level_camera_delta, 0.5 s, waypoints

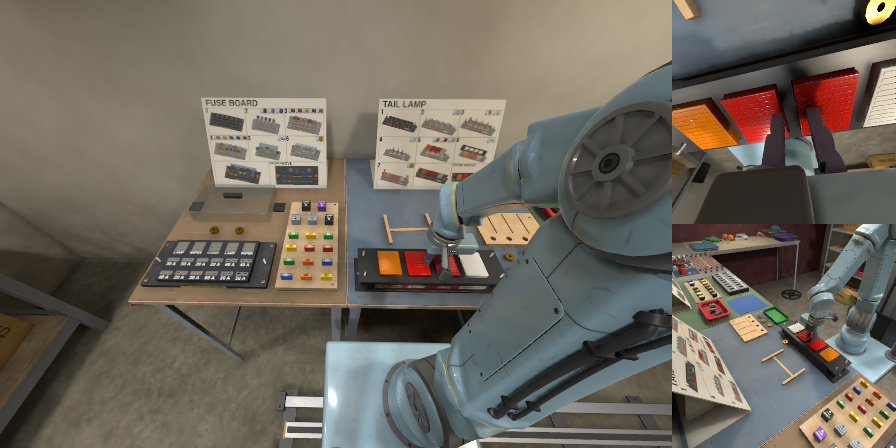R 235 496 312, 0 100 0, 100 0 -2, 24. Base. Camera 575, 0 76 66, 100 0 0

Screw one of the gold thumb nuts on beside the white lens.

R531470504500490500501 B500500500
